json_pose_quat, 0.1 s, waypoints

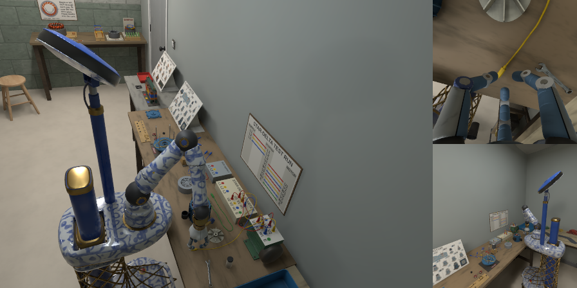R 303 -171 58, -1 1 -100, -15 -99 0, 30, tips 0 -23 147, 20 12 146, -20 11 147. Base. Camera -62 -924 1302, 37 71 -59, 92 -39 11
{"arm": {"position": [0.303, -0.171, 0.058], "rotation": [0.003, -0.997, 0.074, 0.004], "gripper": 0.030, "thumb": [0.000, -0.023, 0.147], "index": [0.020, 0.012, 0.146], "middle": [-0.020, 0.011, 0.147]}, "base": [0.000, 0.000, 0.000]}

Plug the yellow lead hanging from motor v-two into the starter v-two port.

{"arm": {"position": [0.303, -0.171, 0.017], "rotation": [0.003, -0.997, 0.074, 0.002], "thumb": [0.000, -0.022, 0.147], "index": [0.020, 0.012, 0.147], "middle": [-0.020, 0.012, 0.147]}}
